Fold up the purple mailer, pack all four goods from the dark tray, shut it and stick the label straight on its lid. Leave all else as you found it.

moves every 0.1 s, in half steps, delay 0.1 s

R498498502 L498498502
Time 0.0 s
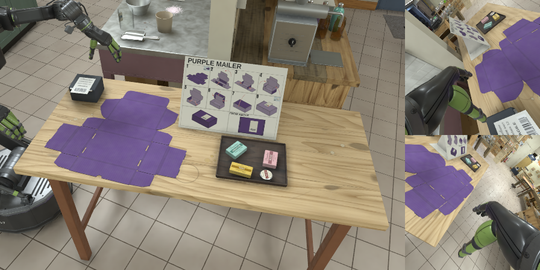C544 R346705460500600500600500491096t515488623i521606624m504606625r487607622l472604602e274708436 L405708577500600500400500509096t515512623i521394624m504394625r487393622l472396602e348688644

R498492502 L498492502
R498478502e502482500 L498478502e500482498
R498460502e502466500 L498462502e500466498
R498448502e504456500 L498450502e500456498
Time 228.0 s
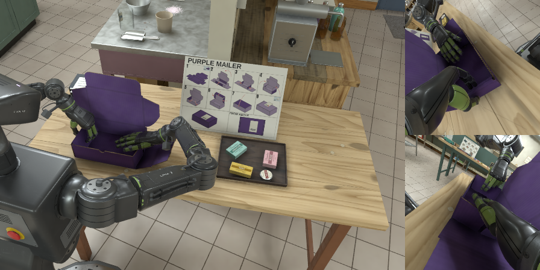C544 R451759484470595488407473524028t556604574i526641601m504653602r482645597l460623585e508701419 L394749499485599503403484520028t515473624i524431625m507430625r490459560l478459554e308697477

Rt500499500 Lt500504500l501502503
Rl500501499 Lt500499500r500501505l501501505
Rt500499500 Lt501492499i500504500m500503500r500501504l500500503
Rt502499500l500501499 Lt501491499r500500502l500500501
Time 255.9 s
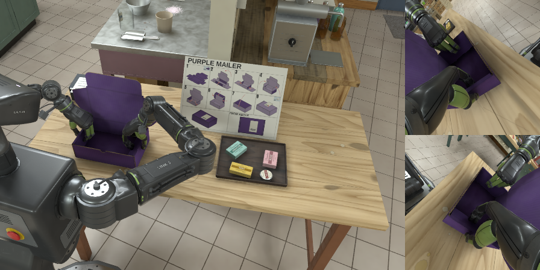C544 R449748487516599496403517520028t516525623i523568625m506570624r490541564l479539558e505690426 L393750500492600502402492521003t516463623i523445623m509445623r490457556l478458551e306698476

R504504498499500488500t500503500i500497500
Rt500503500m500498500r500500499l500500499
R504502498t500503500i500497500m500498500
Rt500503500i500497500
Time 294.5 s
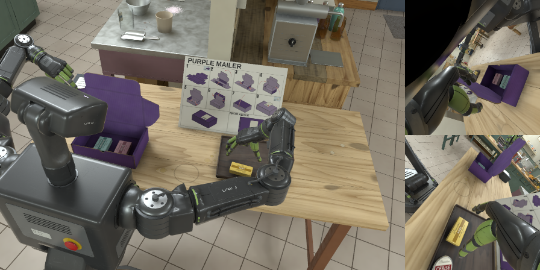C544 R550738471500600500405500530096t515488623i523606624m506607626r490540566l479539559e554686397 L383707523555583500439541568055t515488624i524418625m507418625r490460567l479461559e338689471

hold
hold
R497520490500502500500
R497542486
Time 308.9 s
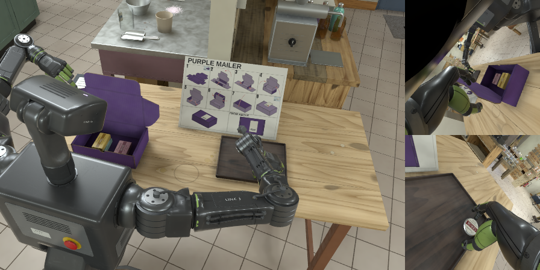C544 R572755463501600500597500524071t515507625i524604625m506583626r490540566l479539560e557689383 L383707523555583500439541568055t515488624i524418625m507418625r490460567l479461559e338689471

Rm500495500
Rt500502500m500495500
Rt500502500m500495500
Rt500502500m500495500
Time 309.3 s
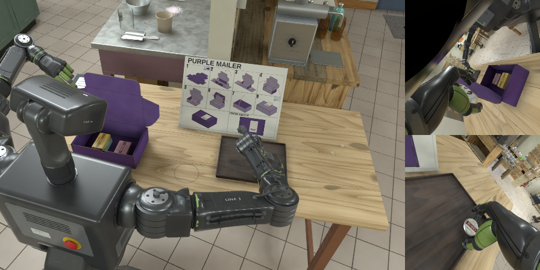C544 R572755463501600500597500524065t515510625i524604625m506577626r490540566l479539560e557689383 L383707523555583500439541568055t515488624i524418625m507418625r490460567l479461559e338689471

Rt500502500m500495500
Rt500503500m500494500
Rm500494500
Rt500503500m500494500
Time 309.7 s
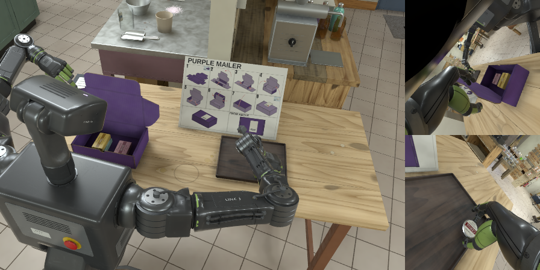C544 R572755463501600500597500524060t515512625i524604625m506570626r490540566l479539560e557689383 L383707523555583500439541568055t515488624i524418625m507418625r490460567l479461559e338689471

R500498500t500498500m500499500
Rt500514498i499491502m500493497r500500499l500500499
Rt502531493i499482504m500487494r500500497l501500497
Rt503543487i498476503m499481491
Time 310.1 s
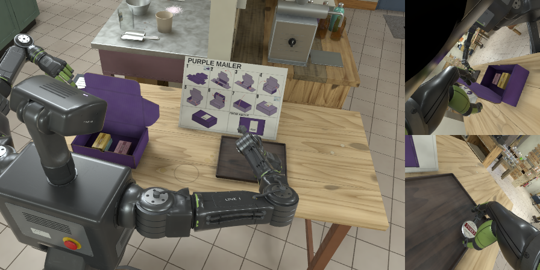C544 R572755463500600500597500524051t516516624i523596627m506569626r490540565l479539559e557689383 L383707523555583500439541568055t515488624i524418625m507418625r490460567l479461559e338689471

Rt502537488m499479490r500500497
Rt501535488i499487498m499471488r500500497l501501497
Rt499531489i500493498m501467486
Rt498531489i500494498m502466485r500500497
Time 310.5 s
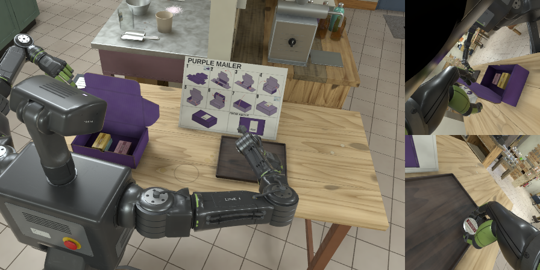C544 R572754463501600500597499524035t520524623i522577627m498571626r490540561l479540555e557689383 L383707523555583500439541568055t515488624i524418625m507418625r490460567l479461559e338689471

Rt497539485i500486496m506458483r500500497l500500498
hold
R498500498500500502500t495542484i499489497r500501497l500500498
Rt496544483i499493498m498459480l500501498
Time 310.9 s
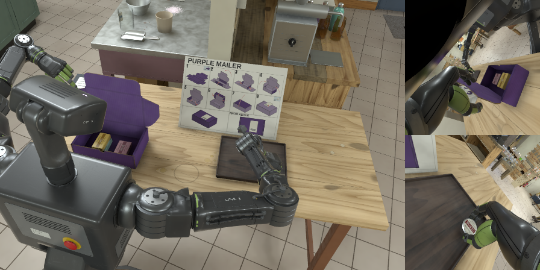C544 R572754463501600500597499523036t519521625i523573625m505570629r490540558l479540553e557689383 L383707523555583500439541568055t515488624i524418625m507418625r490460567l479461559e338689471

hold
hold
R498496498t501545482i500495499m497461481r499501499l500501499
R498488498
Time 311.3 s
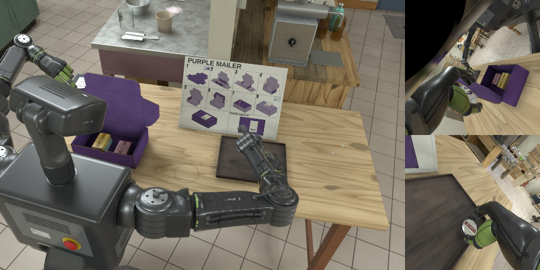C544 R572754463500600500597500523036t513520625i523573625m508571630r490541557l479541551e557689383 L383707523555583500439541568055t515488624i524418625m507418625r490460567l479461559e338689471

R500476500m496458478r499501499
R500468498
R500476498
R500490498t504545482m496457477r500501500
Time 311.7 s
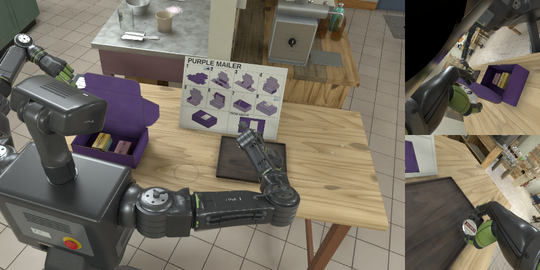C544 R572749463500600500597500524036t513520625i523573625m507571630r490542556l478542551e558688382 L383707523555583500439541568055t515488624i524418625m507418625r490460567l479461559e338689471

hold
hold
R496482498
R486464501500496500500t505545482i499496500m496457476
R460452506500490500500e501480506
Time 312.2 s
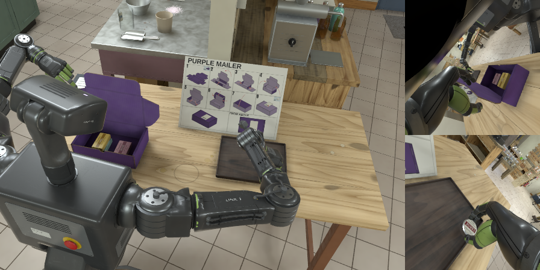C544 R571747463500600500597500524036t514520625i523573625m508572630r490542556l478542551e558687382 L383707523555583500439541568055t515488624i524418625m507418625r490460567l479461559e338689471

R431450511500484500500
R401460517500478500500
R380474521500472500500t504545482i499495499m496456475
R368480524500468500500
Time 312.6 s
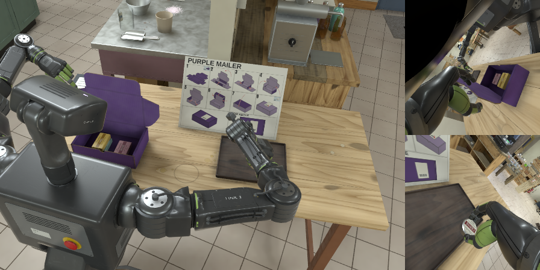C544 R555738466500600500593500537036t515521625i523574626m507572630r490542556l478542551e557685386 L383707523555583500439541568055t515488624i524418625m507418625r490460567l479461559e338689471

R366482524500468500500
R368480524500470500500e479494571
R368480522498470500500e476488575
R370480522500468502500
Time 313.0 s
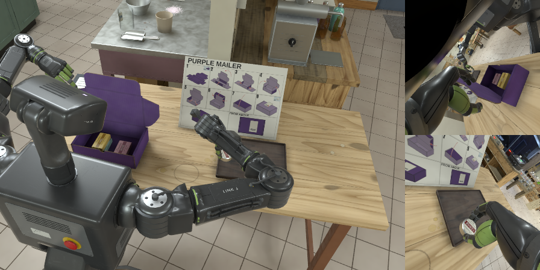C544 R526734472501600500582499557036t517521625i523574625m507571630r490542556l478542551e553684400 L383707523555583500439541568055t515488624i524418625m507418625r490460567l479461559e338689471

R370482524500468502500
R368484522500468500500
R368482522500468500500e445490586
R370482522500470502500e438484583
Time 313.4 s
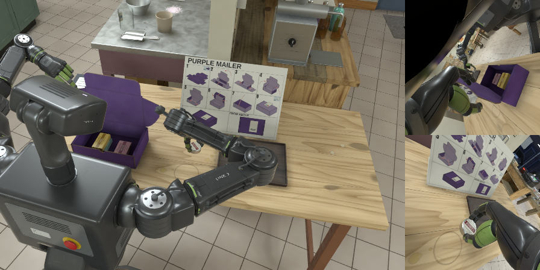C544 R497731477501600500566499575036t517521625i523574625m507571630r490542556l478542551e543683418 L383707523555583500439541568055t515488624i524418625m507418625r490460567l479461559e338689471

R370482524500470502500
R370488526500470500500
R368494530500468500500
R371504534500468502500e410502564
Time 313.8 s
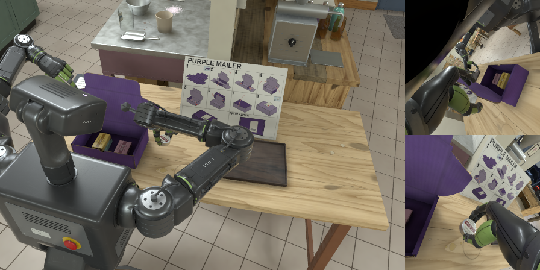C544 R469728482501600500547500588036t517521625i523574625m507571630r490542556l478542551e525682435 L382707523555583500439541568055t515488624i524418625m507418625r490460567l479461559e338689471

R375510535500470502500e407500556
R383518535502472502500t501544482m496456474
R397528531502476502500
R424546524502482502500
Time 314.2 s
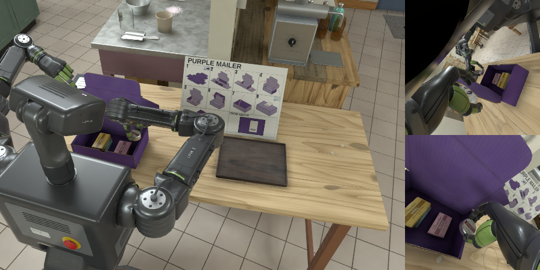C544 R442732490501600499527501596036t517521625i523574625m507571630r490542556l478542551e506684445 L382708523555583500439541568055t515488624i524418625m507418625r490460567l479461559e337689471

R453564515502488502500
R483566506502494502500e478534504
R498560500
R504538498
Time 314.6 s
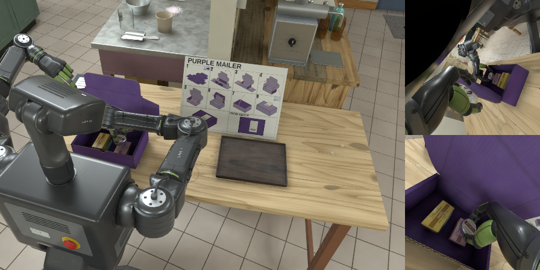C544 R433745493500600500520500598036t517521625i523574625m507571629r490542556l478542551e501691446 L383707523555583500439541568055t515488624i524418625m507418625r490460567l479461559e337689471

R504520496
R504506498500500500500
R502500498
Rt500544482m496457476
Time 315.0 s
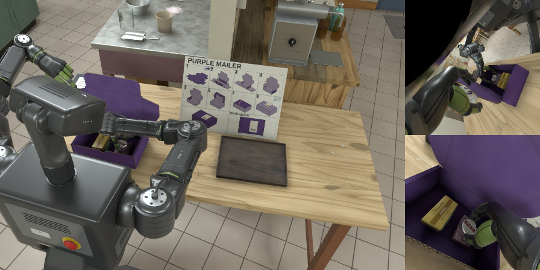C544 R433749493500600500519500598036t517521625i523574625m507571629r490542556l478542551e501693446 L382707523555583500439541568055t515488624i524418625m507418625r490460567l479461559e337689471

hold
hold
hold
Rt499524494i500498500m498476491
Rt501500500i500499500m500499500
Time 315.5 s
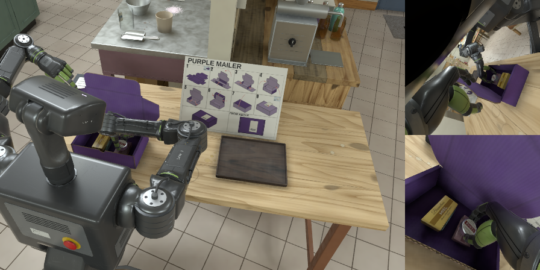C544 R433749493500600500519500598036t517521625i523574625m507571629r490542556l478542551e501693446 L383707523555583500439541568055t515488624i524418625m507418625r490460567l479461559e338689471

Rt500498500i500502500m500502500
Rt500497500i500505500m501504500
Rt499493499i500511500m500513497r500499502l500499501
Rt498488499i500514500m500518495r500497503l500498505
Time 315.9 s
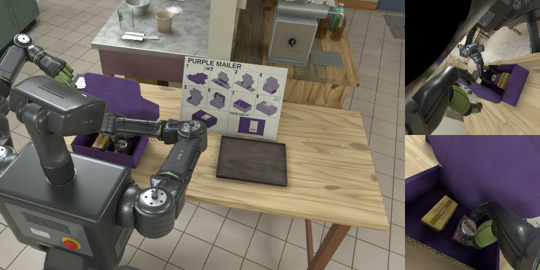C544 R433749493500600500520500598043t517517625i523577625m507574630r490542556l478541551e501693446 L383707523555583500439541568055t515488624i524418625m507418625r490460567l479461559e338689471

Rt498492499i501508500m499511496r500498506l500499504
Rt499497500i501499500m499502498r500499504l500499503
Rm500496500r500500503l501499504
Rr500500502l501499504
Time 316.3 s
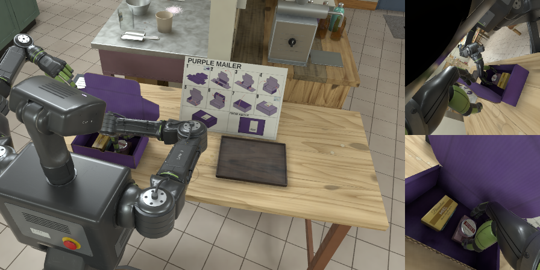C544 R433749493500600500520500598062t515508624i524586626m506587625r490540562l478540555e501693446 L383707523555583500439541568055t515488624i524418625m507418625r490460567l479461559e337689471

Rt500501500m500498500r500500502l501500504
Rr500500502
R502486498r500500502
R502466498r500500502
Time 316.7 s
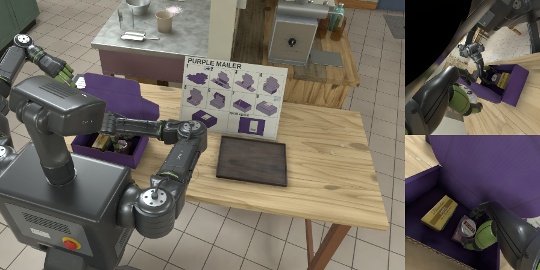C544 R433749493500600500520500598059t515510624i524584626m506584625r490540564l479539559e501692446 L383707523555583500439541568055t515488624i524418625m507418625r490460567l479461559e337689471

R506438495502496500500
R513410493504486500500e528448495
R533402486510468501500
R558416480518446502500
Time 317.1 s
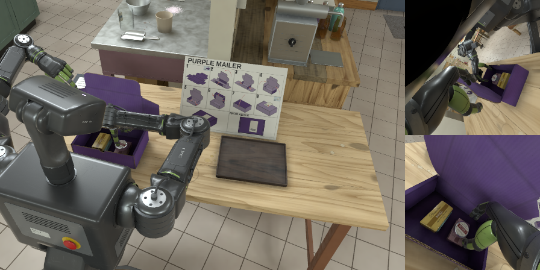C544 R435734493500600503512497599059t515510624i524584626m506584625r490540566l479539560e508683444 L382707523555583500439541568055t515488624i524418625m507418625r490460567l479461559e337689471

R576434474524428503500
R585448471527416505500
R581460471524420503500e625494388 Le504500502
R564470477521436504500e586482404
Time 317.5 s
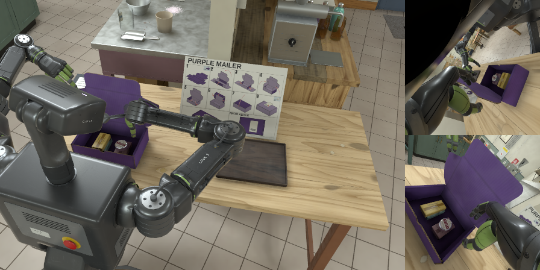C544 R451721488492598519459480589059t515510624i524584626m506584625r490540566l479539560e538681424 L383707523555583500439541568055t515488624i524418625m507418625r490460567l479461559e338689471

R547476485516448502500e557478428
R543480487514454502500e542486439
R543480489514456502500
R538482496514456502500
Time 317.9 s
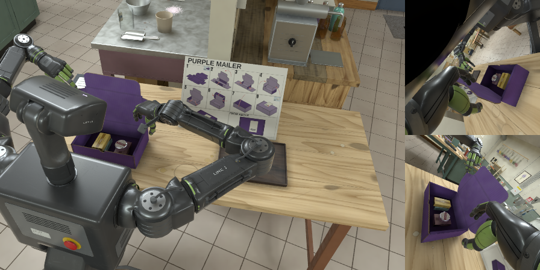C544 R461715485481595526430469564059t515510624i524584626m506584625r490540566l479539560e548677411 L382707523556583500439541568055t515488624i524418625m507418625r490460567l479461559e338689471

R531484505514456502500e509548487
R525484507514456502500e498574500
R523484506516454502500e489574511
R522480520520442502500e468574538
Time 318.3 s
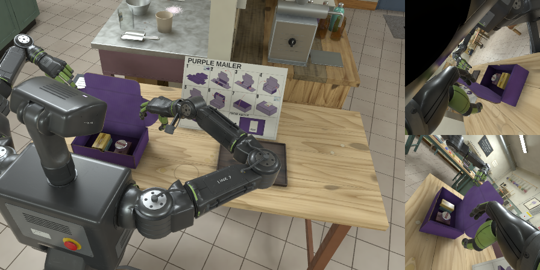C544 R467712486471591529414462534059t515510624i524584626m506584625r490540566l479539560e548689409 L383707523555583500439541568055t515488624i524418625m507418625r490460567l479461559e338688471

R520484534524426501500e443560572
R513480547524424503500
R506484556521436504500
R502488558516450500500
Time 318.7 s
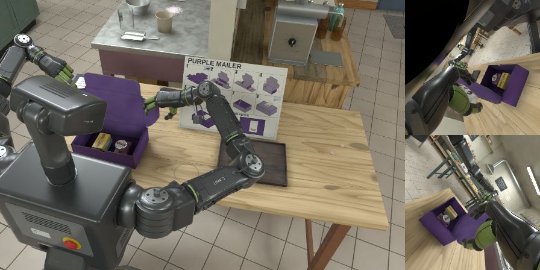C544 R470708495454585525411457482059t515510624i524583626m506584625r490540566l479539560e534696426 L383707523555583500439541568055t515488624i524418625m507418625r490460567l479461559e338689471

R497492551512470499500
R496498539506486497500
R498500520
hold
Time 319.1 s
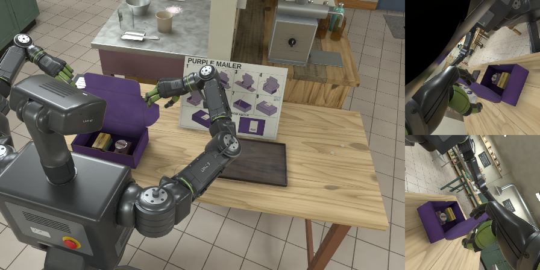C544 R469707505448583521417458462059t515510624i524583626m506584625r490540566l479539560e522692436 L382707523555583500439541568055t515488624i524418625m507418625r490460567l479461559e337689471

hold
hold
hold
R482496500t500501500 L519496490
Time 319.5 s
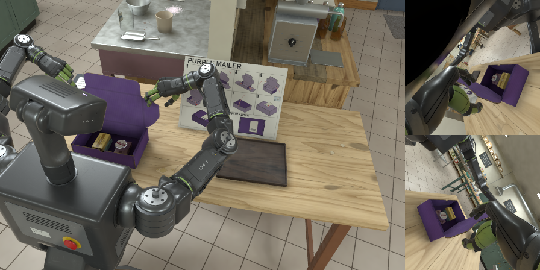C544 R469707505449583521417459462059t515510624i524583626m506584625r490540566l479539560e522692436 L383707523555583500439541568055t515488624i524418625m507418625r490460567l479461559e337689471

R462496504t500507500i500497500m500496500r500500499l500500499 L537494484500498500500
R456496505t500501500i500500499m500499500r500500501l500499500 L542494483
R460498504500502500500t500509499i500495499m500495499r500500499l500500499 L539496488500496500500
R472496503498514502500t499498500i500499500m500499500r500500501l500500501 L529496491496484500500
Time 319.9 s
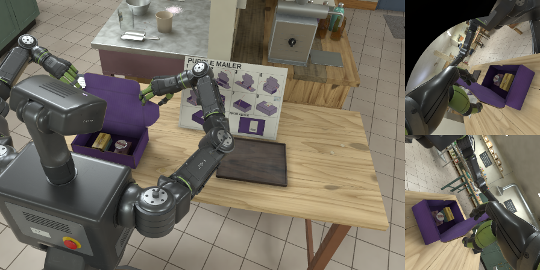C544 R462707506450584521417459462053t515513624i524582625m506582625r490540566l479539559e518692439 L390707521555583500438541567055t515488624i524418625m507418625r490460567l479461559e336691470

R484496500492526505500i500500501m501500500e526510481 L519494494492472501500
R493496495489532507500m500502500 L511494491486468499500e461506476
R495494490487532509500i500501500m500501500 L505494489483468496500
R497496488483530514500 L501496488481470494500
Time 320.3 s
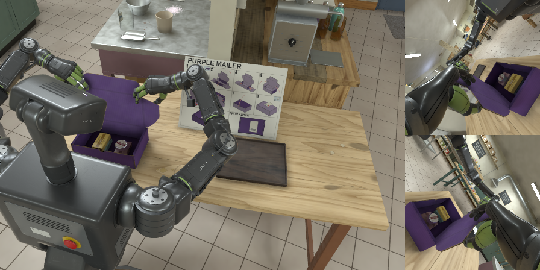C544 R458706507451584525413455481054t515512624i524582626m507582625r490540566l478539560e525695434 L393706520555584504426545550055t515488624i524418625m507418625r490460567l479461559e328693464

R499496488484528518500 L501496488479472492500
R499496488484528522500t502501500 L501494488476474486500
R499494488486526524500t503502500 L501494488478474484500t503499500
R499494488489526525500 L501496488478474482500m499501500
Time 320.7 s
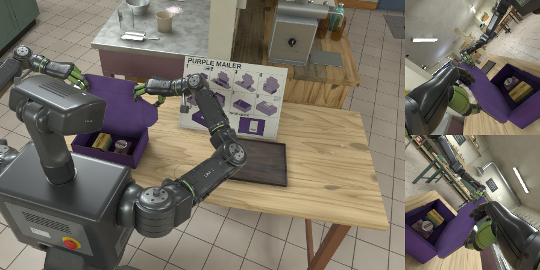C544 R457706505446580526418443506056t512510624i524582625m507582625r490540566l478539560e531701427 L393706518560580503422557526056t512489624i524418625m507418625r490460567l479461559e320696457

R497496488489524527500t505503500 L501496486480474482500t505498501
R495496488489522527500 L501496488480476480500m498501500e472518465
R495496488491522529500t506504500 L503496488479478476500t506497501e478528466
R495496490493522531500m499500500 L505498489479478476500t506496500e480530466
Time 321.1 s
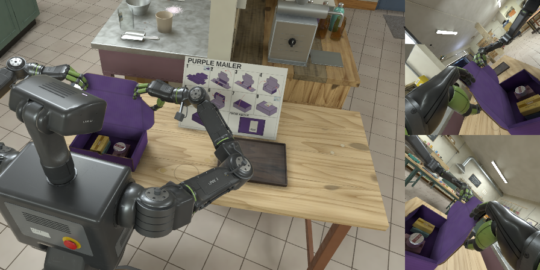C544 R456705503436571529433430524057t513510624i524582625m507582625r490540566l478539560e535708420 L393705516570571503429570503057t512490625i524418625m506419625r490460567l479461559e314700450

R493498491493522531500 L507498489481478476500t505498500i500501500e480528462
R491498491495522533500t505505500 L509498489483478474500t502494500i500503500m500502500r500500498l500500499e484530463
R491498493497520532500 L507498489485480471500t501490499i500505499m500504499r500500497l500500497e488532465
R491500493497520532500t504505501 L509500489485480471500t501492499m500503499e492538467
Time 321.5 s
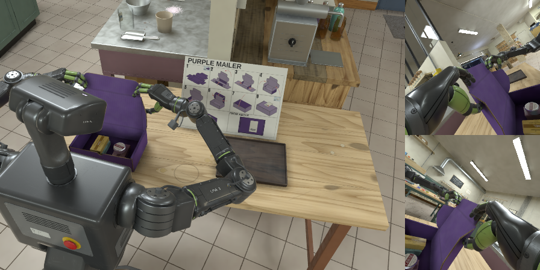C544 R455704502427557537455419537056t515511624i524582625m506581625r490540566l478539560e536716413 L394704514581558507444581483054t514489625i524420625m506420625r490460566l479460559e311705442

R493498493497520530500 L509500489485482473500i500501500m500501500r500500497e498548466
R495498494498512518500t503505501 L505498491492488483500t502502501i500496501m501496501r500500502l500500502e502534480
Rt503505500 L504496496t503504501r500500502l500501502e503516494
R498498500500502502500 Li500497500l500501502e504506502
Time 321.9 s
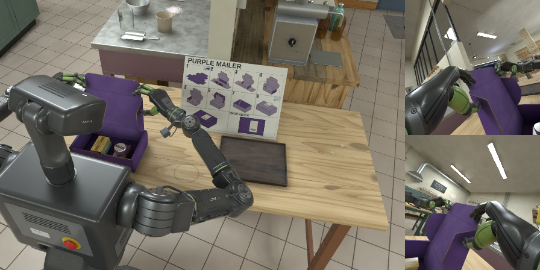C544 R454704501423546544473414543054t516512625i524582625m506581625r490540566l478539560e535722410 L395704513588545512460587471051t513486624i524421625m506421625r490460564l479461557e310711437

Rm499501501 Lt503503500r500500501l500500502
Rt502503499 Lt503502500
R500498496t501503499 L504500496500500500500t504502500m499499500
R503498492499510510500t501502499 L501500494493488491500t504501500
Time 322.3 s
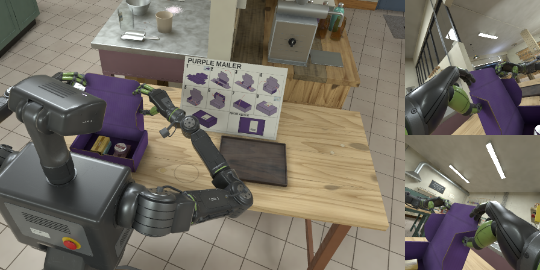C544 R453704502423545545474414543053t516514625i524582625m506582626r490540566l478539560e535722410 L395704514588545512460587471055t514489624i524419625m507419625r490460566l478461560e310711437

R509498487497528524500 L499500490486474479500t504500500
R512500485493534533500t501501500m501500499 L495500488479466474500e508568439
R513500487488532536500 L493500491475468472500e514568442
R514504497480522538500t501500500m501500499 L494502501465476474500t504498500e512546461
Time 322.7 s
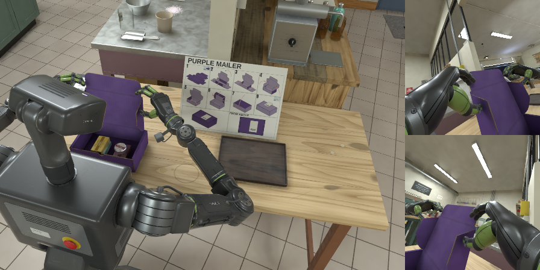C544 R455704500425534557498413549053t516514624i524582625m506582626r490540566l478539560e535728403 L394704513591534524479587455057t515491624i524419625m506419625r490460566l478461560e311723426

R513508507470510539500 L497506510457490476500t504497500e504516485
R511510513466500540500t501500500 L499508514453502479500t503496500e500498502
R509512513464492538500t501500501 L500510516452508481500t503496500e497488512
R505514512461488534500e520462516 L501512514450510483500e494478517
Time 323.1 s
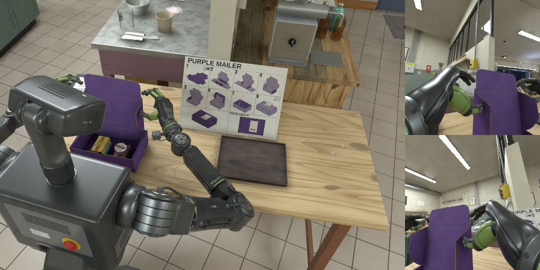C544 R458706502420525555524430567053t516513624i524582625m506582625r490540566l478539560e536727402 L393706515595526519495570429056t516489624i524419625m506419625r490460566l478461560e311723425

R505514510459488531500t500499501e530440521 L503512510450510487500t502497500e488468519
R505514510457490529500e531432523 L503512510449510491500e486460522
R505516510457490527500t500498500e525436524 L505514510449510491500t501498500e488462523
R505512508470494519500e516454516 L503510506463506494500e494474517
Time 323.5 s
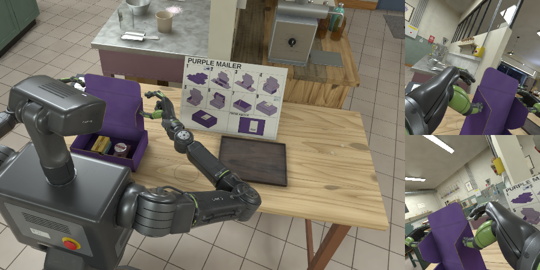C544 R458709504411520540530461587053t516514625i524582625m506582625r490540566l478539560e542714407 L393709517598520502494540408054t517488624i524419625m506418625r490460566l478461560e309716429

Rt500498500 Lt500499500
R500498498498500500500t499498500 L502498498498500500500
R500498496
Lt499499501
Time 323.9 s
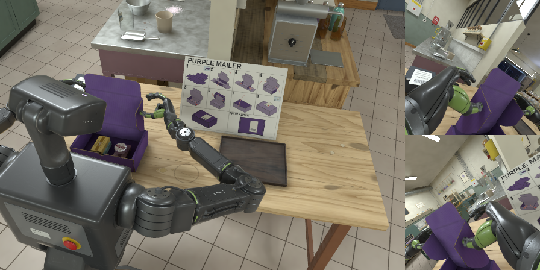C544 R459710505409519536530471591054t515512625i524582625m506582625r490540566l478539560e543711408 L394710518598518498493529405054t516487624i524419625m506418625r490460566l478461560e308715430

R496498498499492492500 L508496497503508510500
R488496501498482478500t499498499 L514494497506518521500e507486527
R486494503497476470500 L518494498509524527500t499500500e514490535
R486496503497474470500 L518498496507524529500e514486537
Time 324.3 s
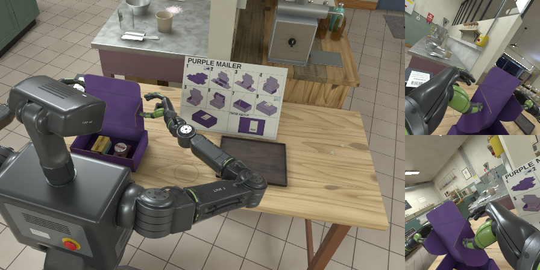C544 R457710505408528528519470593055t515511624i524582625m506582625r490540566l478539560e544700412 L395710517595528490481531407054t516487625i524419625m506418625r490460566l478461560e310713435

R486496501499476470500 L515496494511522529500t499500499e512480535
R486494499503480470500t500501500e491438527 L515494492515520527500t499500499
R485494496511486471500e492456519 L515492488522514522500
R485494492521492470500t501502501e495466513 L514492484532508517500t499500500e503500508
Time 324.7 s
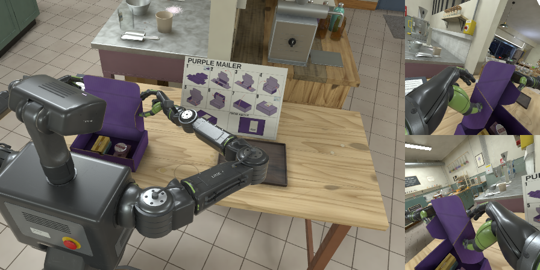C544 R454710505413548513496467594057t514510624i524582625m506582625r490540566l478539560e543687418 L398710516585548479460532414055t515488624i524419625m506418625r490460566l478461560e312709441

R484496486525494473500e497474506 L514496478534506513500e495498492
R484498482524492477500t501503501e498480502 L509498475531508511500
R485512473518488482500e500494502 L507510467525512509500t501499500
R484520463513486487500t502502500e503514494 L504520459517514508500e497504492
